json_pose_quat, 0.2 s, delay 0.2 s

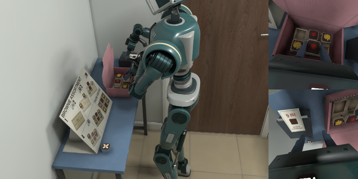R 402 -318 131, 39 5 -92, -14 99 -1, 60. L 361 -136 82, 65 8 -76, 12 -99 0, 42. Base. Camera -205 1414 1273, 25 -74 -62, -96 -27 -6
{"right": {"position": [0.402, -0.318, 0.131], "rotation": [0.203, -0.070, 0.977, 0.011], "gripper": 0.060}, "left": {"position": [0.361, -0.136, 0.082], "rotation": [0.020, -0.936, -0.057, -0.346], "gripper": 0.042}, "base": [0.000, 0.000, 0.000]}

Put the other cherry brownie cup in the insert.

{"left": {"position": [0.362, -0.135, 0.058], "rotation": [0.023, -0.936, -0.062, -0.346], "gripper": 0.039}}
